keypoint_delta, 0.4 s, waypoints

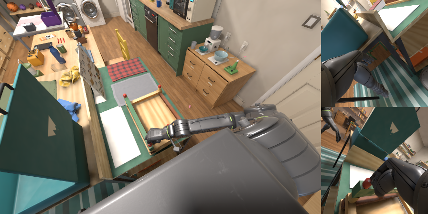R -56 598 183, -34 94 -7, -94 -33 6, 0, tips 18 37 68, 14 44 105, 5 37 63, -8 34 55, -19 33 50. L -324 717 -141, 0 100 0, 47 0 -88, 81, tips 13 10 103, 18 -89 104, 3 -90 105, -11 -90 102, -24 -88 86. Base. Camera 1602, 0 83 56, 100 0 0

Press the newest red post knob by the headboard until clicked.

R482493495538507508536513508t500500500i501493497m500500500r500500501l500500500 L500500501500499500500500500 B500500500
